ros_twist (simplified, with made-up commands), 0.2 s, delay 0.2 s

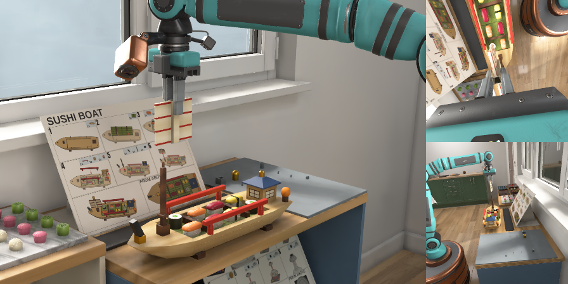R 623 277 321, 0 0 -100, -99 -11 0, 17. Camera -448 1062 596, 74 -62 -25, -64 -77 2

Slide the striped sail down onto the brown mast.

twist: {linear: {x: -0.004, y: 0.005, z: -0.018}, angular: {x: 0.00, y: 0.00, z: 0.00}}
gripper: {position: 0.012}
